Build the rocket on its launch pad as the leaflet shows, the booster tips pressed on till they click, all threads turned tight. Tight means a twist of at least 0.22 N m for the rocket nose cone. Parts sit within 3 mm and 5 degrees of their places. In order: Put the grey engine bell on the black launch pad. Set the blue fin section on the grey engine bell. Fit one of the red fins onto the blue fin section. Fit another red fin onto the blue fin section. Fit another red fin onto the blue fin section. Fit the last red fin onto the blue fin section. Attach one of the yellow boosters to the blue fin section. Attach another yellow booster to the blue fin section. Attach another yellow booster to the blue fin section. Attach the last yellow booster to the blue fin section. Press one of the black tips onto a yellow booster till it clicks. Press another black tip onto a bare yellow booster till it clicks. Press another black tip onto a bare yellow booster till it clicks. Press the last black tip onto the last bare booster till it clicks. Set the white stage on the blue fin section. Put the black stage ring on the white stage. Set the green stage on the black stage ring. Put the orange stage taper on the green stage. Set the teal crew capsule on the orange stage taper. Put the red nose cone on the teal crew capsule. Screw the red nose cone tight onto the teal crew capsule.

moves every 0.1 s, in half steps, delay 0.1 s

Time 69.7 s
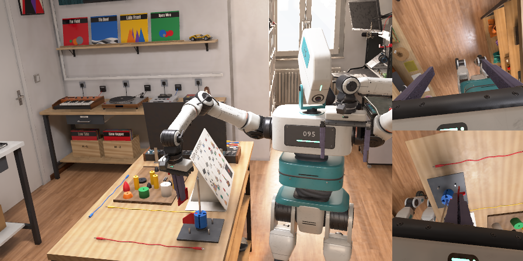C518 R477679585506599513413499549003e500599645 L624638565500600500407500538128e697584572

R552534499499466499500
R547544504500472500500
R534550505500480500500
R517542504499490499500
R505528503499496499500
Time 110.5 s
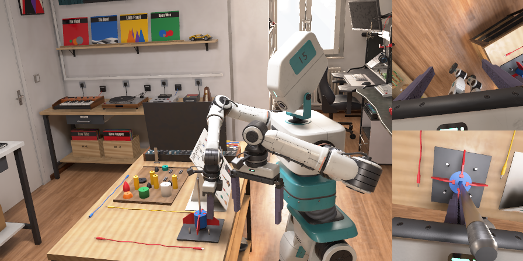C518 R502707595492600501520500598011e521607661 L538655507500600500419500559128e605614483

hold
hold
R500486500
R503460500
R504436507
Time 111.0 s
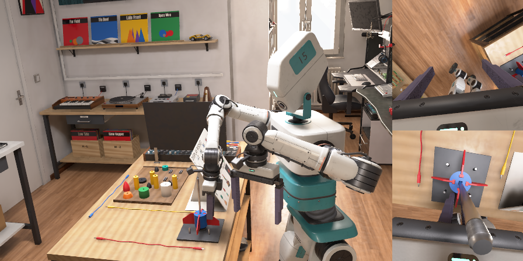C518 R502705595493600501520500598018e521607661 L538655507500600500419500559128e605614483

R503420521500502500500
R502414538501504501503
R501416555501504501500e525446558
R501420567501504501500
R499420571501506501500
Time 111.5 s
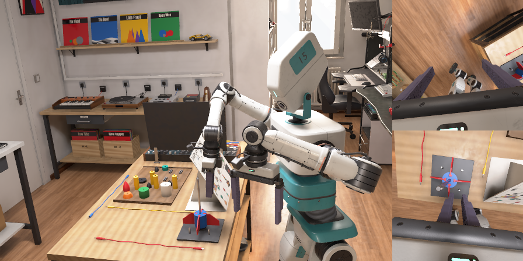C518 R503683605491600501523501597021e525595672 L538655507500600501419500559128e605614483

R499422571501506501500
R499422571503506503500
R496424573503506503500
R492430577503506503503
R486438586503506503500
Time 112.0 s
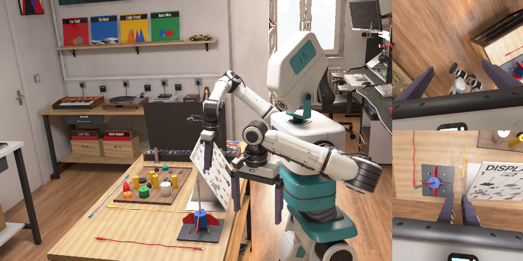C518 R502662625488599503528501596021e534586691 L538655507500600501419500559128e605614483

R480446591503506503500
R474456593503508503505
R467466595503508503500e527508557
R462478596503506503500e526512552
R458488597503506503500e520518549
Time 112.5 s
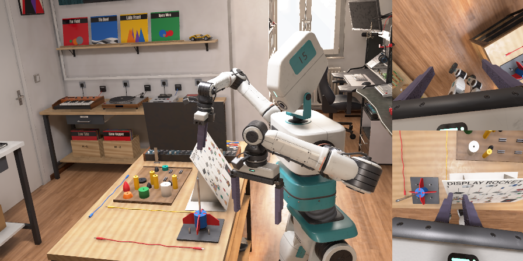C518 R495649650485599504534501594026e543586710 L538655507500600501419500559128e605614483

R455494597503506503500
R455498597503506503500
R452500597503506503503
R451502595503506503500
R453508594503506503504
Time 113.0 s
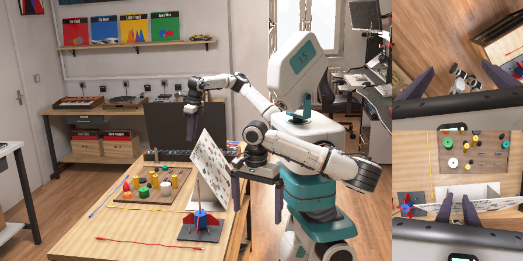C518 R483648676483598506539501592026e547593723 L538655507500600500419500559128e605614483

R450516591504506504500e506520522
R446524589504506504500
R443534583504506504500e491536516
R442546576501508504500
R441554569501508504500
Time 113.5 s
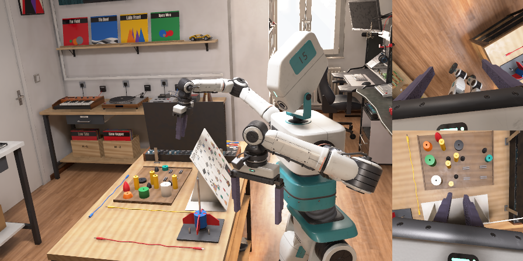C518 R469655700481598509544500590030e547601729 L538655507500600500419500559128e605614483

R440560562504506504504
R441568553504504504500
R441572548503506506505
R441576548503506506500
R441576545501506504500
